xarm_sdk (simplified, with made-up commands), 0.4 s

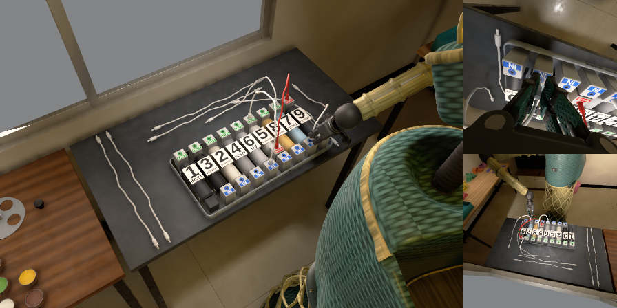R 595 -72 132, 38 15 -91, -36 93 0, 13. Base. Camera -213 464 1295, 56 -14 -82, -22 -98 2
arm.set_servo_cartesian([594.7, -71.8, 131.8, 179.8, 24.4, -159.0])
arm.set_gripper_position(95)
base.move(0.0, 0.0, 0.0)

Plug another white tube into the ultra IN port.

arm.set_servo_cartesian([594.1, -71.8, 121.7, 179.9, 24.4, -158.9])
arm.set_gripper_position(0)
base.move(-0.1, 0.0, 0.0)
